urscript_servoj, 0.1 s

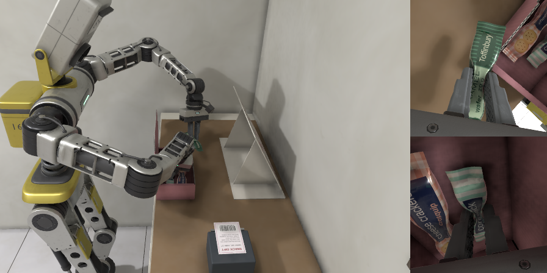R joints 80 27 -99 97 98 -63 -23, 386 -7 33, -20 34 -92, -98 -1 21, 13. L joints 104 38 -115 93 -68 62 -15, 479 131 115, 0 -26 -96, -88 -45 13, 16. Torso joints 467. Base. Camera 391 -981 808, 10 85 -52, 99 -9 6
servoj([1.3898, 0.4685, -1.7207, 1.6862, 1.7148, -1.1069, -0.4017]) # right
rq_move(224) # right
servoj([1.8200, 0.6594, -2.0052, 1.6243, -1.1902, 1.0863, -0.2590]) # left
rq_move(217) # left
set_torso([0.467])
set_base([0.000, 0.000, 0.0000])

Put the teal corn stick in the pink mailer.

servoj([1.3894, 0.4673, -1.7198, 1.6824, 1.7158, -1.1080, -0.4043]) # right
rq_move(218) # left
set_base([0.000, 0.000, 0.0002])
